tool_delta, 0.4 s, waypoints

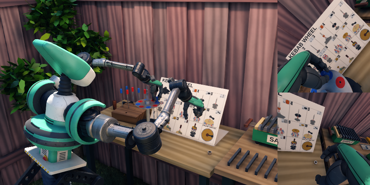R 231 647 1339, -7 99 15, 93 0 38, 45, tips 15 17 124, 24 76 125, 7 77 125, -10 40 66, -21 39 60. L 72 648 1592, 0 100 6, -82 3 -57, 7, tips 15 -36 124, 23 -56 126, 5 -60 126, -10 -40 66, -21 -39 60. Base. Camera 888, -2 36 93, 100 5 0

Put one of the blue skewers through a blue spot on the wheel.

R500500500500500500499t500500500i500500500m500500500r500500500l500500500 L500500509500500500493t501491498i499505498m500503499r501500500l500500500 B500500500
